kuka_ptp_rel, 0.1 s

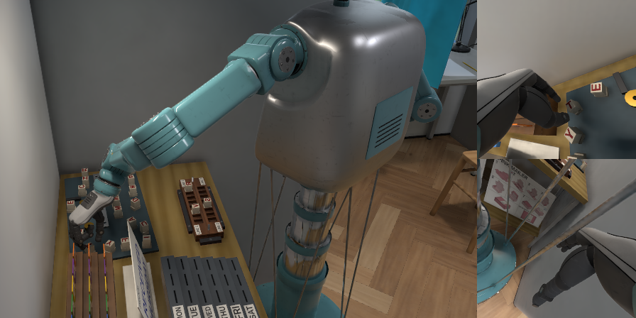R joints -32 29 -29 121 5 -49 -2, 161 -151 -5, -11 -10 -99, 76 63 -15, 96, tips 15 -12 123, 21 106 124, 4 106 125. L joints -8 73 -28 94 31 -75 120, 257 599 61, -10 0 -100, 2 -100 0, 15, tips 15 -26 125, 15 -68 126, 6 -43 74. Torso joints 431. Base. Camera -578 987 869, 57 -63 -53, -71 -70 7

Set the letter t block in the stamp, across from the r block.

L: PTP_REL {A1 0.02, A2 0.00, A3 0.05, A4 -0.09, A5 0.24, A6 0.08, A7 -0.13}
L: GRIP(14.9)
